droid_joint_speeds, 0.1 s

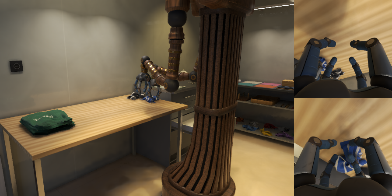R joints 2 11 -16 93 3 -103 14, 609 -136 868, 0 0 -100, 100 0 0, 60, tips 0 -40 179, 40 0 179, 0 39 179, -39 0 179. L joints -48 1 31 118 -3 -111 -55, 534 113 959, 14 0 -99, -33 94 -5, 70, tips 0 45 179, 45 0 179, 0 -45 179, -45 0 179. Torso joints 549. Base. Camera -762 1408 1319, 67 -71 -22, -72 -69 0

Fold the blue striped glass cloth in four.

[-0.05, 0.09, -0.01, -0.28, 0.02, 0.20, 0.05, 0.69, 0.000, 0.000, 0.000, 0.000, 0.000, 0.000, 0.000, 0.000, 0.000, 0.000, 0.000, 0.000, 0.00, 0.00, 0.00, 0.00, 0.00, 0.00, 0.00, 0.64, 0.000, 0.000, 0.000, 0.000, 0.000, 0.000, 0.000, 0.000, 0.000, 0.000, 0.000, 0.000, 0.000, 0.000, 0.000, 0.00]
